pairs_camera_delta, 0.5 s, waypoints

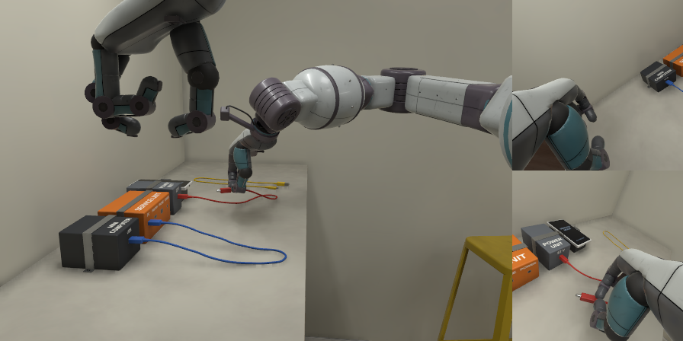R -50 52 1002, -19 97 16, -22 -21 95, 0, tips 24 46 133, 28 66 135, 8 54 85. L -106 -34 436, -1 98 22, 99 4 -16, 16, tips 24 -32 133, 25 -84 135, 9 -54 93. Base. Camera 337, 0 -98 -22

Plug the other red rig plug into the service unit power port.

R: position x=-47 y=+36 z=-28 rotation rx=+0.2 ry=+25.4 rz=+4.8 thumb thumb_x=+0 thumb_y=+3 thumb_z=-2 index index_x=+0 index_y=-3 index_z=-1 middle middle_x=+0 middle_y=+0 middle_z=+0 | L: position x=+0 y=+1 z=+1 rotation rx=+0.3 ry=-0.1 rz=+0.0 grip=+1 thumb thumb_x=+0 thumb_y=+1 thumb_z=+0 index index_x=+0 index_y=+0 index_z=+0 middle middle_x=+0 middle_y=+0 middle_z=+0 | base forward=+0 left=+0 turn_left=+0.0
